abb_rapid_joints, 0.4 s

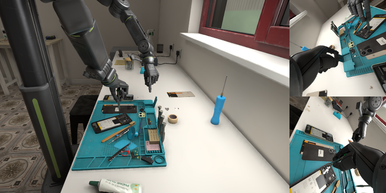R joints 24 67 -98 109 -42 -20 89, 250 -232 846, 2 2 -100, 71 71 3, 2, tips 11 32 104, 20 46 106, 5 47 106, -8 34 52, -18 34 47. L joints 58 -2 -120 53 114 -18 -45, 421 -119 842, -6 0 -100, -13 99 1, 0, tips 28 -65 79, 24 -89 104, 5 -33 54, -8 -32 49, -18 -31 46. Torso joints 924. Base. Camera 189 -866 1180, 25 86 -45, 96 -26 2
T_ROB_R: MoveAbsJ [24.2,67.4,-98.2,108.9,-41.8,-20.1,89.2], vmax, fine, tool0;
T_ROB_R: g_MoveTo 1.6;
T_ROB_R: Set_thumb [11.1,32.1,104.2];
T_ROB_R: Set_index [20.0,45.8,105.7];
T_ROB_R: Set_middle [5.0,46.9,105.7];
T_ROB_R: Set_ring [-7.9,33.8,52.1];
T_ROB_R: Set_little [-18.2,33.6,46.9];
T_ROB_L: MoveAbsJ [58.3,-2.3,-120.0,52.9,113.8,-18.3,-45.0], vmax, fine, tool0;
T_ROB_L: g_MoveTo 0.0;
T_ROB_L: Set_thumb [27.7,-65.2,79.1];
T_ROB_L: Set_index [23.6,-89.1,104.2];
T_ROB_L: Set_middle [4.6,-33.4,53.7];
T_ROB_L: Set_ring [-7.9,-31.7,49.4];
T_ROB_L: Set_little [-18.2,-31.3,46.2];
Set_torso [924.4];
Set_base [0.0,0.0,0.0];

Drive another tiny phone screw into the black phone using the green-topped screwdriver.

T_ROB_R: MoveAbsJ [14.4,63.8,-92.0,112.9,-37.3,-44.1,100.6], vmax, fine, tool0;
T_ROB_R: g_MoveTo 0.0;
T_ROB_R: Set_thumb [12.4,36.8,102.8];
T_ROB_R: Set_index [19.5,43.7,104.7];
T_ROB_R: Set_middle [4.9,44.0,104.6];
T_ROB_R: Set_ring [-7.9,33.9,52.0];
T_ROB_R: Set_little [-18.0,33.7,46.8];
T_ROB_L: MoveAbsJ [58.3,-2.3,-120.0,52.8,113.8,-18.4,-45.1], vmax, fine, tool0;
T_ROB_L: Set_thumb [27.7,-65.3,78.9];
T_ROB_L: Set_index [24.0,-92.3,102.3];
T_ROB_L: Set_middle [4.6,-33.4,53.6];
T_ROB_L: Set_ring [-7.9,-31.8,49.3];
T_ROB_L: Set_little [-18.1,-31.3,46.1];
